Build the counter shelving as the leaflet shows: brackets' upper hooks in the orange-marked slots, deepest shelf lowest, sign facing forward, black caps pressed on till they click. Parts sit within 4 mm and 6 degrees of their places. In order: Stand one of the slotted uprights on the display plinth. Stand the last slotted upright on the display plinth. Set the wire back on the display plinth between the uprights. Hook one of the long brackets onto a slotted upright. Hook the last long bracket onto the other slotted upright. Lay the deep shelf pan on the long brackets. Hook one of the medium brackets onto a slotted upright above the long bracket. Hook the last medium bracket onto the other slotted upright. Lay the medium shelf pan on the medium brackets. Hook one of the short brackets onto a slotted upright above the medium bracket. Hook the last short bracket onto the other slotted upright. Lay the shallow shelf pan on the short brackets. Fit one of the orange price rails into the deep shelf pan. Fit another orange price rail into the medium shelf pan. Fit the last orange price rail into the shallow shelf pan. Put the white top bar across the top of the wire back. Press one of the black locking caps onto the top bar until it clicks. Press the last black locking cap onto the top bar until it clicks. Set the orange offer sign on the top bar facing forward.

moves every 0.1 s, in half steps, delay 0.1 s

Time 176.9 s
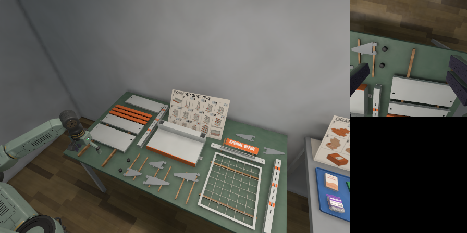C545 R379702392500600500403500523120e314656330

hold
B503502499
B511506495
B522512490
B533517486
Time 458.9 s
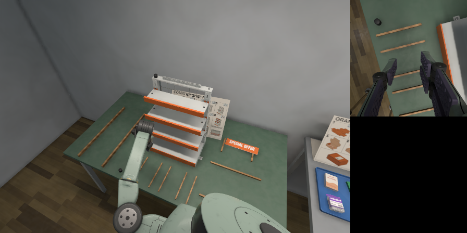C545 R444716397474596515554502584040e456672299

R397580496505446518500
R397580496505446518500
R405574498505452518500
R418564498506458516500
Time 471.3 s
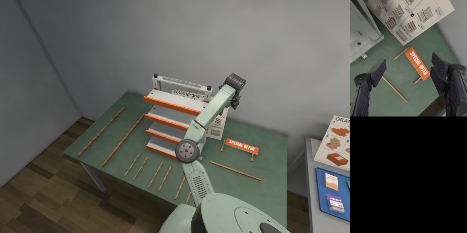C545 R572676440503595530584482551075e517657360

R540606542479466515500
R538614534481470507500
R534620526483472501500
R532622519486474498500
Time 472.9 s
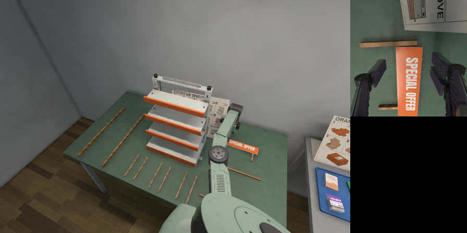C545 R590747449503600498545501589075e548690370

R500504500
R499520502
R499540502499502498500
R502548501
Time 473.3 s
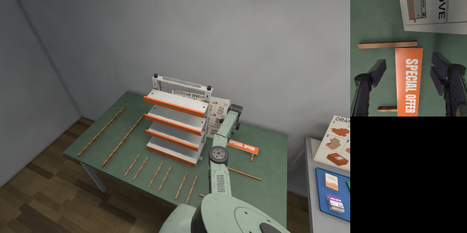C545 R590751450504600497546501589075e549692370

R502544501
R500536500
R500526500
R500516500
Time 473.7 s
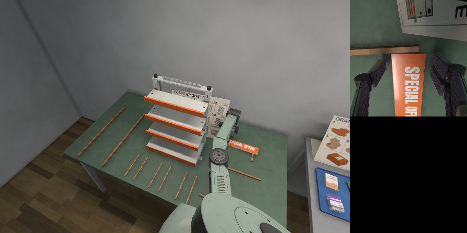C545 R590759450504600497546501589075e549696370

hold
hold
R500500500498500499471
hold
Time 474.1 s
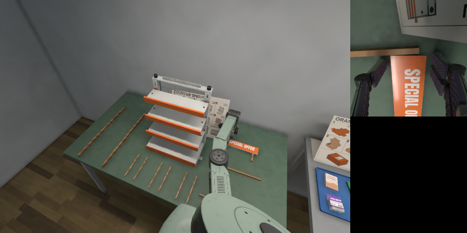C545 R590760450505600497546501589075e550696369

hold
hold
hold
hold
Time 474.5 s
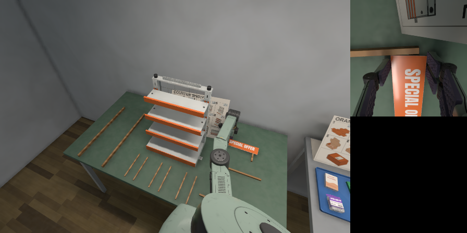C545 R590759450505600496546501589059e550696369

hold
hold
R500498500
R500486500
R500472500
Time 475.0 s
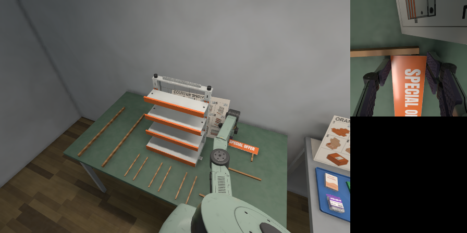C545 R590759450504600496546501589059e550695369

R500456500
R500450500
R500454500
R500466500
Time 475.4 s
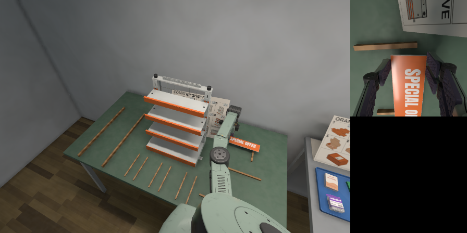C545 R590749450505600496546501589059e550691370

R502482501
hold
hold
R498500499
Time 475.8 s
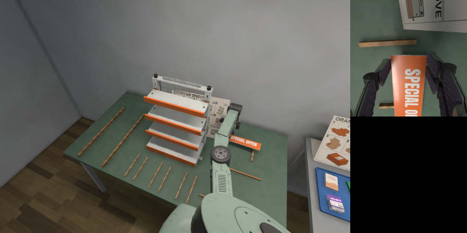C545 R590747450505600496546501589059e550690370

hold
hold
R493472496507500496500e439502502
R484442489516498494500
